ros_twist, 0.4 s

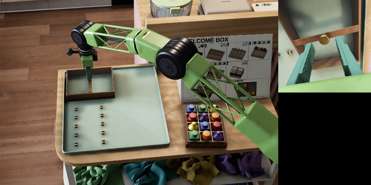R 1150 -40 89, 0 0 -100, 63 -78 0, 45. Base. Camera 191 1015 1436, 37 -58 -72, -84 -54 0

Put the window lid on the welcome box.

twist: {linear: {x: 0.002, y: 0.004, z: -0.074}, angular: {x: 0.00, y: 0.00, z: 0.00}}
gripper: {position: 0.045}
cmd_vel: {linear: {x: 0.001, y: 0.001}, angular: {z: 0.000}}
